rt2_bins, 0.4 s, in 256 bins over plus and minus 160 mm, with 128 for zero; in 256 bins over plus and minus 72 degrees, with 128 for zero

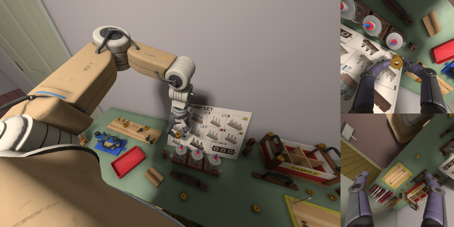R 282 -315 356, 0 0 -100, 50 87 0, 126, tips 0 -74 146, 0 74 147. L 379 227 183, 0 0 -100, -83 56 0, 22, tips 0 19 145, 0 -20 146. Base. Head 38 42. Camera 90 50 622, 59 45 -67, 61 -79 0

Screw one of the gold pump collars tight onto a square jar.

0 128 128 128 128 128 128 0 128 128 128 128 128 128 126 118 122 128 128 129 240 128 128 128 128 128 128 128 128 128 128 128
